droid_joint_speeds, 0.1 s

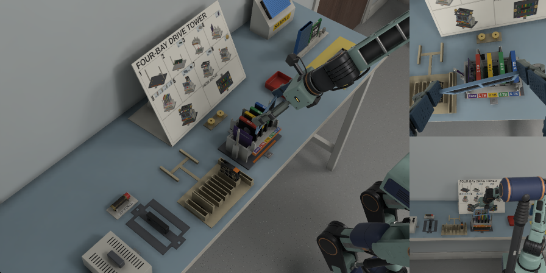R joints 21 18 78 119 116 -42 79, 441 323 210, 56 17 -81, 29 -96 0, 119. Torso joints 278. Base. Camera -116 1136 1212, 45 -46 -76, -68 -73 4

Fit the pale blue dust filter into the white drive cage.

[-0.48, 0.10, -0.45, 0.09, -0.32, -0.14, 0.72, 0.21, 0.000, 0.000, 0.000, 0.00]
